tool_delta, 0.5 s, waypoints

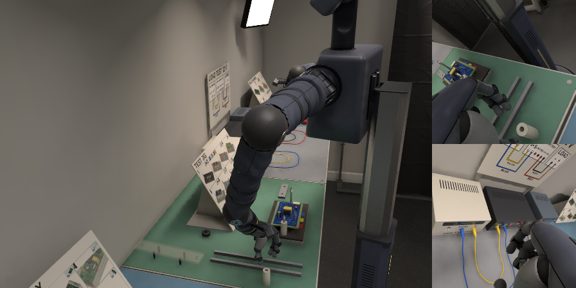R 270 509 1691, -1 100 0, -49 -1 87, 24, tips 16 20 106, 16 74 107, 6 43 74, -10 40 66, -21 39 59. L 118 720 917, 0 100 1, -75 1 -66, 38, tips 15 -21 125, 24 -73 126, 7 -73 125, -10 -40 66, -21 -39 59. Base. Camera 822, -2 36 93, 100 5 0

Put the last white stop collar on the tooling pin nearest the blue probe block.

R500501500500500500501t500500500i500500500m500500499r500500500l500500500 L501499564500501498499t500499500i500500500m500500500r500500500l499500499 B500500500
